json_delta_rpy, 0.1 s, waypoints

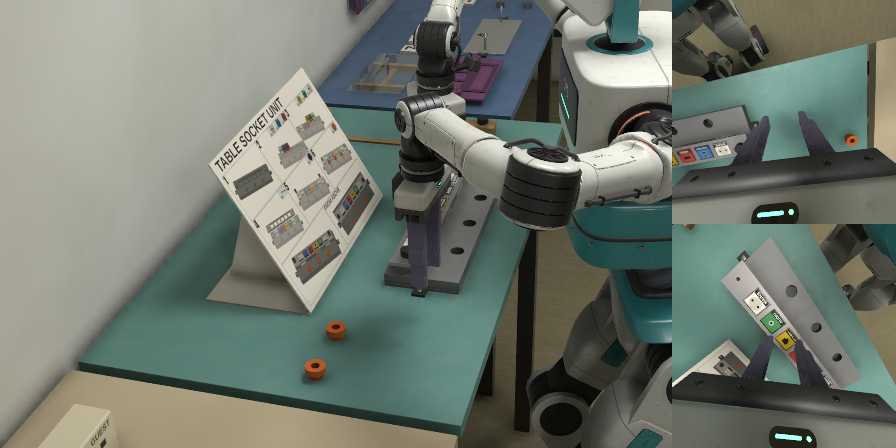R 357 -137 99, 1 1 -100, -49 87 1, 40. L 380 205 110, -1 0 -100, 32 95 0, 54. Base. Camera 375 1555 965, 9 -87 -49, -100 -7 -7

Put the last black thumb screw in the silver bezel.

{"right": {"position": {"x": -15.2, "y": -59.2, "z": 0.0}, "rotation": {"roll": -0.6, "pitch": 0.3, "yaw": 14.0}}, "left": {"position": {"x": 7.8, "y": -32.6, "z": -3.0}, "rotation": {"roll": 0.1, "pitch": -0.5, "yaw": 21.5}}, "base": {"forward": -0.4, "left": 0.0, "turn_left": 0.0}}
